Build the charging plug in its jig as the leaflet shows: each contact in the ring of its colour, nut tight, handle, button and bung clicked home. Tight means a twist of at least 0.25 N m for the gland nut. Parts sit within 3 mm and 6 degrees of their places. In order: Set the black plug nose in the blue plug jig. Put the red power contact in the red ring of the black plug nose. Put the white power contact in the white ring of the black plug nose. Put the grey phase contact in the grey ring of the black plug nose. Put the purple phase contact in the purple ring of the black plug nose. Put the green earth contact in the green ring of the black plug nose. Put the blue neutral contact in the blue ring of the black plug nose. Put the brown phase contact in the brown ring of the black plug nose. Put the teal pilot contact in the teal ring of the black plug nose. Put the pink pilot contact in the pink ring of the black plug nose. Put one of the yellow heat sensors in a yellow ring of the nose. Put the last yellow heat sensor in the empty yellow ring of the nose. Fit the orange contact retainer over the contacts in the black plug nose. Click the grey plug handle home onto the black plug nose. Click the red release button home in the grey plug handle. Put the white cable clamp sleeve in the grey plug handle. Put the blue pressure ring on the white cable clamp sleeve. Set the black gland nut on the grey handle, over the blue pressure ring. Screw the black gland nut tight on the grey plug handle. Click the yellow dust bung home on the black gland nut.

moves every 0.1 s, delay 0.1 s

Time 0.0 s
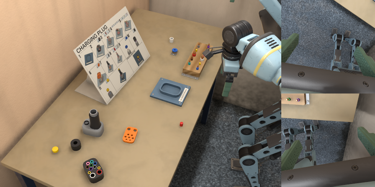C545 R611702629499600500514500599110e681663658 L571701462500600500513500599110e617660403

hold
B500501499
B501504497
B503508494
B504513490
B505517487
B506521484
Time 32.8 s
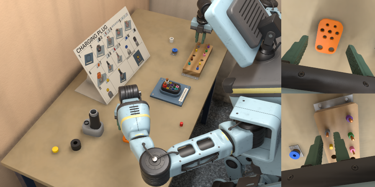C545 R574758604500600500591500458022e651709607 L484767460501600500404500526076e507717386

R499506500
R500508500
R500507500
R501504500
hold
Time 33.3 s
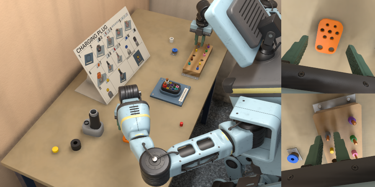C545 R574761604500600500591501458022e651710607 L484767460501600500404500526076e507717386

R500500500
R500500500499500500478
hold
R500500500500500500500
hold
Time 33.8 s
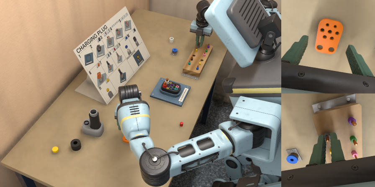C545 R574762604499600500591500458005e652710607 L484767460501600500404500526076e507717386

hold
hold
R500494500
R500485500
R499476499e497490500
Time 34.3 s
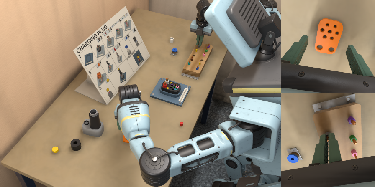C545 R574759604500600500591500458004e651710607 L484767460501600500404500526076e507717386

R498470497e495487500
R493470488
R486475475
R480480464
R477485458
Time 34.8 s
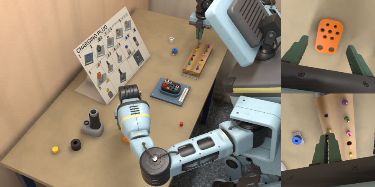C545 R569744594499600500591500458004e644704607 L484767460501600500404501526076e507717386

R476489455e466493496
R475492455e464493494
R475494455500500500500e461493491
R475495454e462492489
R476497454e460495486
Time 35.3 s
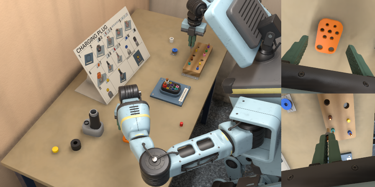C545 R556740569500600500591500458004e623700603 L484767460500600500404500526076e507717386

R476498455e459497483
R475500454e460497481
R475500455
R476501455
R475503455
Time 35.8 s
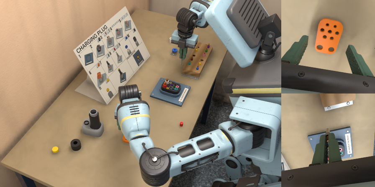C545 R542740544500600500591500458004e601699592 L484767460501600500404500526076e507717386

R475505455
R477507456
R481511464
R487515476
R492518487
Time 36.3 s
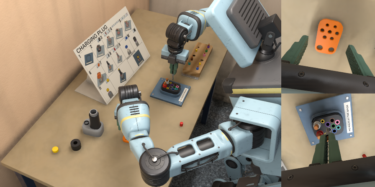C545 R531745524500600500591500458004e586700578 L484767460501600500404500526076e507717386

R497519495
R500515499
hold
hold
hold
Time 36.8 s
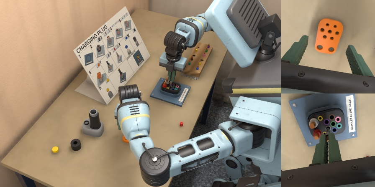C545 R531751522500600499591500458004e585704577 L484767460501600500404500526076e507717386

R500502500
R500504500
R501508500
R501511500
R500514500
R500515500
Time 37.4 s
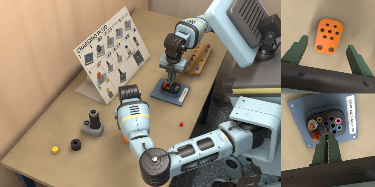C545 R531755522500600499591500458004e585706577 L484767460501600500404500526076e507717386

R500513500e500503500
R500509500
hold
R500502500
hold
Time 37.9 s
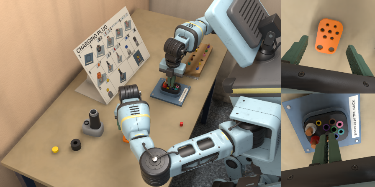C545 R531759522500600499591500458004e585707577 L484767460501600500404500526076e507717386

hold
R500502500500500500510
R500502500500500500505
hold
hold
R500495500
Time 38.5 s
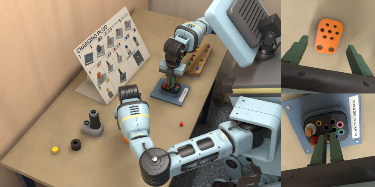C545 R531760522500600499591500458008e585708577 L484767460501600500404500526076e507717386

R500487501
R505484507500501500513
R514488518500503500500
R522492530500506500500
R527494539500507500500
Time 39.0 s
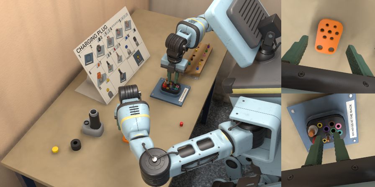C545 R535754528500600500589500455021e591705584 L484767460501600500404500526076e507717386

R529496542500508500500
R530497542500508500500
R531498542500508499500
R531498543500508499500
R530499543500508499500e544498520
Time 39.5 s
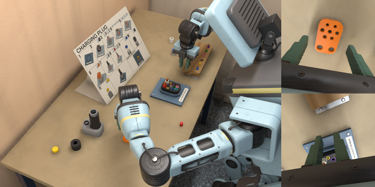C545 R551752551500600499582500442021e614705600 L484767460501600500404500526076e507717386

R530499542500508500500e546496517
R530499542500507500500
R531500543500507499500
R531501542500508499500
R530501542501508500500
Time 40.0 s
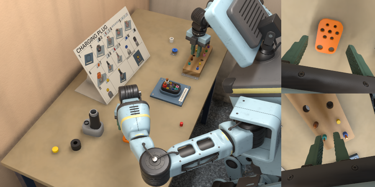C545 R567752574500600499573500431021e640705607 L484767460501600500404500526076e507717386

R530501542501508500500
R530501543500508500500
R529503542500508500500
R527504538500507499500
R522506530500506499500
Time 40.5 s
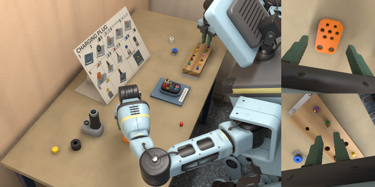C545 R584753597499600500561500421021e661707606 L484767460501600500404500526076e507717386

R513509519
R506509509501501500500
hold
R500501500
hold
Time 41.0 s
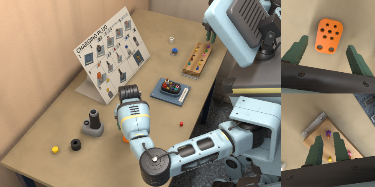C545 R589756604500600500558500418021e666708606 L484767460501600500404500526076e507717386

R500500500
R500503500
R500507500
R500509500
R500506500
R500505500
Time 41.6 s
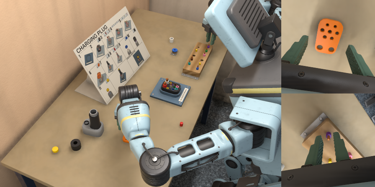C545 R589759604500600500558500419021e666708606 L484767460501600500404500526076e507717386

R500508500
R500508500
hold
hold
R500500500500500500478
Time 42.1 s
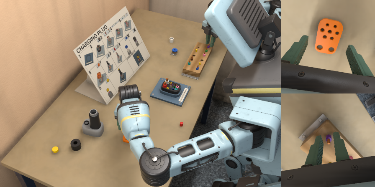C545 R589761605500600500558500419021e666709606 L484767460501600500404500526076e507717386

hold
hold
hold
R500498500
R500490500
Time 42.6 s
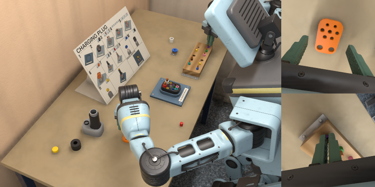C545 R589761605500600500558500419004e666709606 L484767460501600500404500526076e507717386

R499481499e499491501
R498473497e497489501
R495467494e493492501
R486470482
R478478469
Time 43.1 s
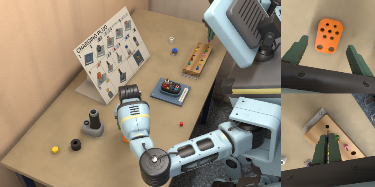C545 R586747601500600500558500418004e662705606 L484766460500600500404500526076e507717386

R472484462
R470487459
R470491458
R470494458e458492497
R469495458e456490494
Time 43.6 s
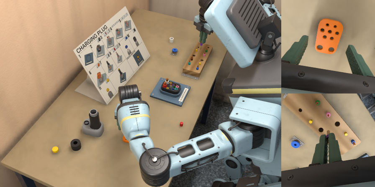C545 R570741578500600500558500419004e640701607 L484767460501600500404500526076e507717386

R469496457
R470498457
R469498458500501501500
R469500457
R469501457
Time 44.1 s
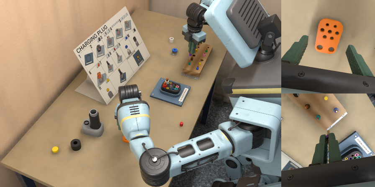C545 R553740555500600500557500418004e614699599 L484767460500600500404500526076e507717386

R469502457e458493476
R469503457e459495473
R471506459e462499472
R473510462
R479513471
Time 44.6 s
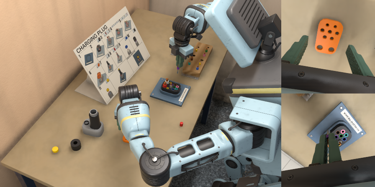C545 R537742532500600500557500418004e593697585 L484767460501600500404501526076e507717386

R486516481
R494519492
R499518498
R501511501
R500504500
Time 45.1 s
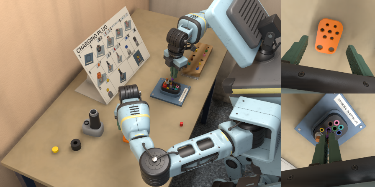C545 R534751527500600500557500418004e588702581 L484767460501600500404500526076e507717386

hold
hold
R500501500
R500503500
R501507500
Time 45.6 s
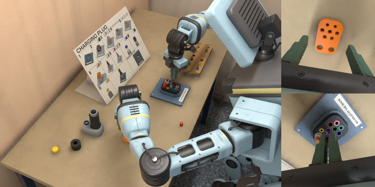C545 R533751527500600500557500418004e588702581 L484767460501600500404500526076e507717386

R501511500
R500513500
R500514500
R500512500
R500508500
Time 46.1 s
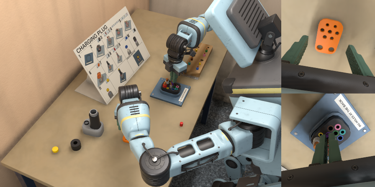C545 R534758527500600500557500418004e588706581 L484767460501600500404500526076e507717386

R500504500
hold
hold
R500501500500500500510
R500501500500500500505
hold
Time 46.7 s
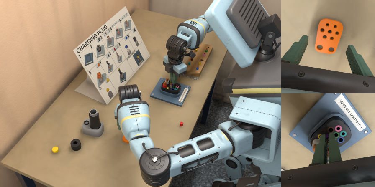C545 R534759527500600500557500418010e588706581 L484767460501600500404500526076e507717386

hold
R500495500500499500500
R501486501
R507483509500492500513
R516487521500481500500
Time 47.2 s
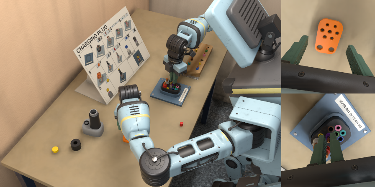C545 R534755527500600500559500419009e590704583 L484767460501600500404500526076e507717386

R525492533500471500500
R531494541500464499500
R534496544500461499500
R534498544500460499500e547499528
R534499545500459499500
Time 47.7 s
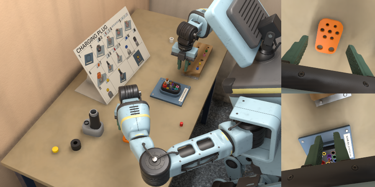C545 R549752547499600500595501468022e611704598 L484767460501600500404500526076e507717386

R534499544499459499500
R534500544499460499500
R534500545500460499500
R534500545500459500500
R534501544500459500500
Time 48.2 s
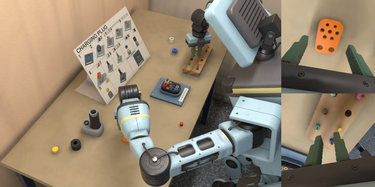C545 R568751572500600500591500542022e639706607 L484767460501600500404500526076e507717386

R533503543500460499500
R531504541500462499500
R525507533500469500500e535499498
R516510521500480500500
R508509510500490500500
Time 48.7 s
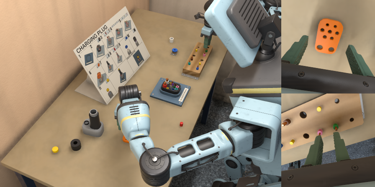C545 R584754593499600500547501588022e660707607 L484767460501600500404500526076e507717386

hold
R500501501
hold
hold
R499505499
